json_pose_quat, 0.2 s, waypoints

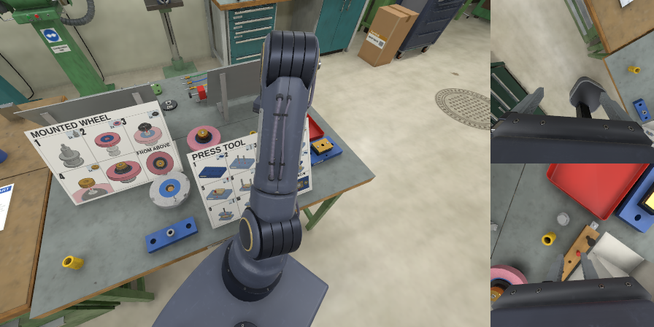R 324 -589 143, 0 0 -100, -99 -15 0, 32. L 360 479 327, 0 0 -100, 42 -91 0, 110. Base. Head -52 55. Camera 17 -57 739, 36 -45 -82, -78 -62 0
{"right": {"position": [0.324, -0.589, 0.143], "rotation": [0.002, 0.759, -0.651, -0.001], "gripper": 0.032}, "left": {"position": [0.360, 0.479, 0.327], "rotation": [0.000, -0.976, -0.217, -0.001], "gripper": 0.110}, "base": [0.000, 0.000, 0.000], "head": [-0.902, 0.954]}

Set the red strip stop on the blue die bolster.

{"right": {"position": [0.313, -0.568, 0.107], "rotation": [0.000, 0.735, -0.678, -0.001]}, "left": {"position": [0.359, 0.479, 0.327]}}
